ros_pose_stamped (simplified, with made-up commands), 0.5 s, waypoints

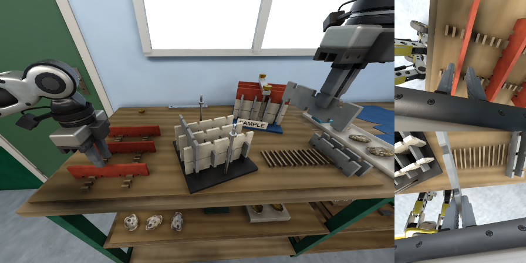R 425 -207 1106, 0 0 -100, 34 -94 0, 7. L 331 313 942, 0 0 -100, 98 22 0, 24. Base. Head 10 36. Camera 127 15 1212, 80 14 -58, 17 -99 0
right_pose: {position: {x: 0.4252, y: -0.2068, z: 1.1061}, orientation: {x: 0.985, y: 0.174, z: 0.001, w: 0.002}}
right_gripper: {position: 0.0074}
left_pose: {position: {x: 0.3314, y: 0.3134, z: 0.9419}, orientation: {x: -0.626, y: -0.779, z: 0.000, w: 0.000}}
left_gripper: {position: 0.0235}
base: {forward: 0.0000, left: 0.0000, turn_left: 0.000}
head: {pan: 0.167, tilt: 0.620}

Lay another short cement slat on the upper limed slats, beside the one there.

right_pose: {position: {x: 0.4031, y: -0.0930, z: 1.1416}, orientation: {x: 0.979, y: 0.206, z: 0.001, w: 0.003}}
right_gripper: {position: 0.0004}
left_pose: {position: {x: 0.3314, y: 0.3133, z: 0.9420}, orientation: {x: -0.626, y: -0.779, z: 0.000, w: 0.000}}
base: {forward: 0.0000, left: 0.0001, turn_left: 0.000}
head: {pan: 0.166, tilt: 0.620}
